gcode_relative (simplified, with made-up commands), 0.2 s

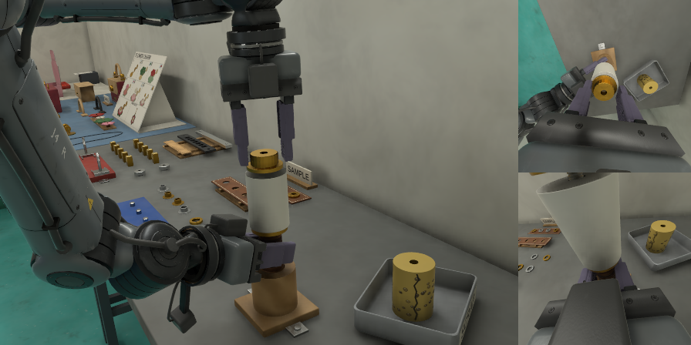R 308 -55 98, 87 36 -34, 38 -93 0, 34. L 303 -58 239, 0 0 -100, 96 -29 0, 45. Base. Camera 67 -605 417, 36 87 -33, 91 -41 -7

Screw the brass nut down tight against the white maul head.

T1 G91 G1 X0.0 Y0.0 Z0.0 A0.0 B0.0 C0.0 S22.5
T2 G91 G1 X0.0 Y0.0 Z0.0 A0.0 B-0.1 C24.2 S45.4
